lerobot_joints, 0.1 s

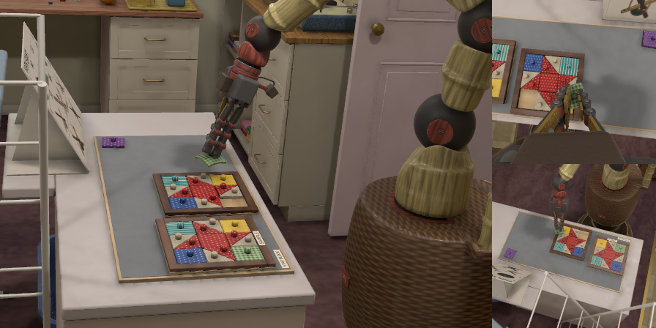R joints 28 -12 43 105 29 31 -66, 504 -177 98, 36 9 -93, 25 -97 0, 13. Torso joints 181. Camera 698 1558 795, -15 -91 -39, -99 12 8
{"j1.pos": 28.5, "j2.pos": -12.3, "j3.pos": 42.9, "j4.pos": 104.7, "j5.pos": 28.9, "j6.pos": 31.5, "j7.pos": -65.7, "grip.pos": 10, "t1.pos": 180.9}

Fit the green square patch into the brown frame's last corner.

{"j1.pos": 28.2, "j2.pos": -13.1, "j3.pos": 44.0, "j4.pos": 104.0, "j5.pos": 30.6, "j6.pos": 35.2, "j7.pos": -76.1, "grip.pos": 8, "t1.pos": 180.8}
